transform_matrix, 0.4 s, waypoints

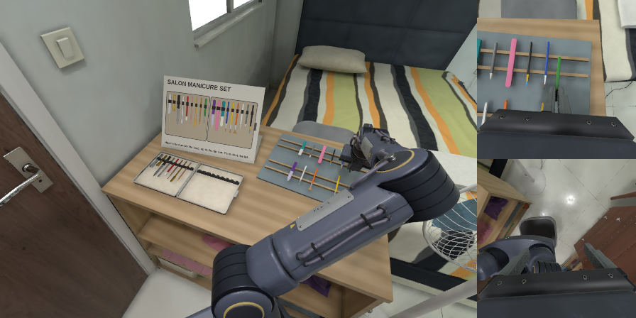R 241 -260 322, 0 0 -100, 0 -100 0, 110. L 614 443 57, 33 28 -90, 64 -77 0, 5. Base. Head 67 44. Camera 4 75 660, 28 66 -70, 92 -39 0
right matrix: 1.000 0.000 -0.003 0.241 0.000 -1.000 0.000 -0.260 -0.003 0.000 -1.000 0.322; gripper: 0.110
left matrix: 0.689 0.643 0.335 0.614 0.580 -0.766 0.278 0.443 0.435 0.002 -0.900 0.057; gripper: 0.005
base: 0.000 0.000 0.000
head: 1.174 0.773

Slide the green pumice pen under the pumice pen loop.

left matrix: 0.684 0.655 0.323 0.474 0.593 -0.756 0.277 0.491 0.426 0.002 -0.905 0.062; gripper: 0.000
